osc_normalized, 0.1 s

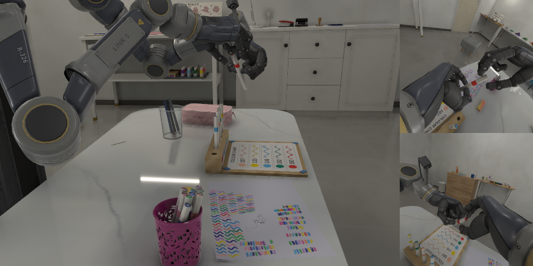R 495 62 313, 25 58 -77, 88 20 44, 26, tips 15 26 124, 24 67 125, 6 68 125, -10 40 66, -21 39 59. L 510 91 264, -40 -74 -54, -90 43 8, 1, tips 16 -35 106, 18 -55 109, 7 -45 64, -10 -43 57, -22 -42 52. Base. Camera 550 -766 404, -16 93 -33, 99 15 -3

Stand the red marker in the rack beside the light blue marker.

[-0.001, 0.003, -0.006, 0.000, 0.000, 0.000, 0.45, 0.000, 0.000, 0.000, 0.000, 0.000, 0.000, 0.000, 0.000, 0.000, 0.000, 0.000, 0.000, 0.000, 0.000, 0.000, 0.000, 0.000, 0.000, 0.000, 0.000, 0.000, 1.00, 0.000, 0.000, 0.000, 0.000, 0.000, 0.000, 0.000, 0.000, 0.000, 0.000, 0.000, 0.000, 0.000, 0.000, 0.000, 0.000, 0.000, 0.000]
